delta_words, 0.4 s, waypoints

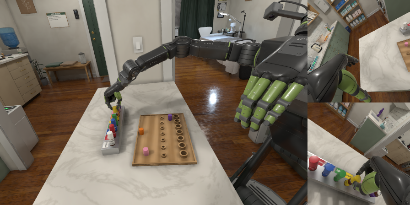R -228 397 705, -4 100 0, -100 -4 0, 8, tips 15 30 124, 15 61 126, 7 45 63, -10 42 56, -22 42 51. L 205 176 269, 0 100 0, 91 0 41, 96, tips 15 12 123, 21 -106 124, 4 -106 125, -13 -107 122, -28 -104 102. Base. Camera 511, -3 48 88, 100 6 0

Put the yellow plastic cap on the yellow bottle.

R down 18 close 8t501511497i502489497m500500500r500499500l500500500 L right 0 B500500500
